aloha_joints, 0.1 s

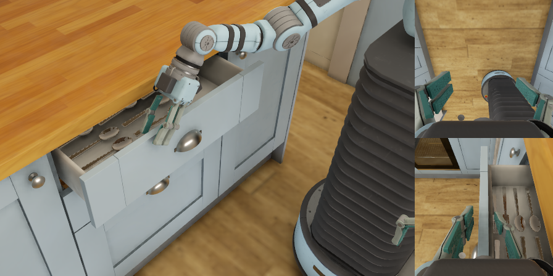R joints 50 24 55 25 -70 -14, 633 -392 133, 61 1 -79, 1 -100 0, 43. L joints 68 0 46 0 -114 0, 552 212 177, 0 0 -100, 0 -100 0, 120. Torso joints 283. Camera 1106 193 847, -53 -48 -70, -68 73 2
[1.184, 0.000, 0.802, -0.001, -1.985, 0.001, 1.00, 0.872, 0.414, 0.967, 0.438, -1.230, -0.250, 0.36, 0.283]

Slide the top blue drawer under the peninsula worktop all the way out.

[1.185, 0.000, 0.799, 0.000, -1.985, 0.001, 1.00, 0.863, 0.412, 0.974, 0.432, -1.217, -0.250, 0.03, 0.283]
